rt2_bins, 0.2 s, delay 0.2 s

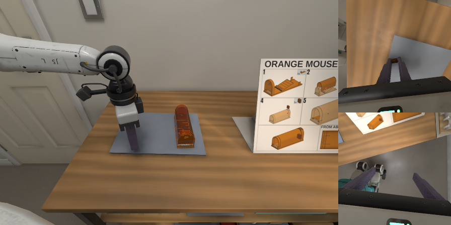R 370 -348 1098, 0 0 -100, 0 -100 0, 128. L 375 262 834, -1 0 -100, 71 70 0, 21. Base. Head 24 37. Camera 149 35 1185, 73 32 -61, 40 -92 0

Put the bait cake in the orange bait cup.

0 128 128 128 128 128 128 0 128 128 135 128 128 128 215 128 128 128 128 128
